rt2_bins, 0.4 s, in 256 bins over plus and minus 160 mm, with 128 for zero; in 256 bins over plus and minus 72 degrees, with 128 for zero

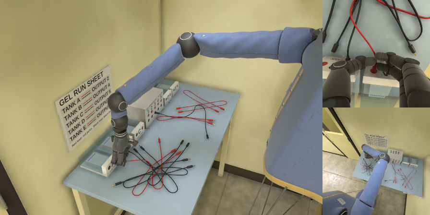R 815 115 43, 5 2 -100, -20 98 0, 0, tips 0 -12 159, 15 6 159, -15 11 161. Base. Camera 136 843 1016, 43 -71 -55, -86 -51 -2

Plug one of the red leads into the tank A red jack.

0 128 127 128 128 128 128 236 128 118 130 128 138 129 128 139 130 128 128 128
